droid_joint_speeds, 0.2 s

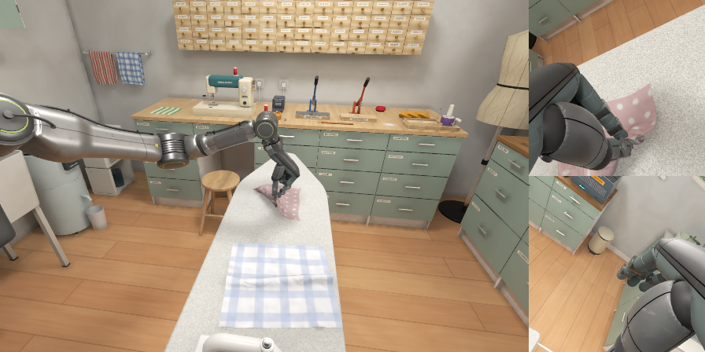R joints 121 7 36 13 -115 27, 710 45 1567, 0 0 -100, 100 0 0, 114, tips 18 -13 147, 25 124 148, 5 125 149, -15 125 145, -33 123 122. L joints 28 56 79 49 -92 12, 629 634 959, -29 -7 -95, -92 -24 30, 0, tips 17 -46 149, 20 -63 150, 8 -54 75, -12 -51 67, -26 -50 61. Torso joints 772. Camera 686 -169 1469, -11 87 -48, 99 14 1

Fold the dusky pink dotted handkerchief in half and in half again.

[0.00, 0.00, 0.00, 0.00, 0.00, 0.00, 0.00, 0.000, 0.000, 0.000, 0.000, 0.000, 0.000, 0.000, 0.000, 0.000, 0.000, 0.000, 0.000, 0.000, 0.000, 0.000, 0.57, -0.26, -0.91, -0.38, -0.46, -0.56, 1.00, 0.000, 0.000, 0.000, 0.000, 0.000, 0.000, 0.000, 0.000, 0.000, 0.000, 0.000, 0.000, 0.000, 0.000, 0.000, 0.000]
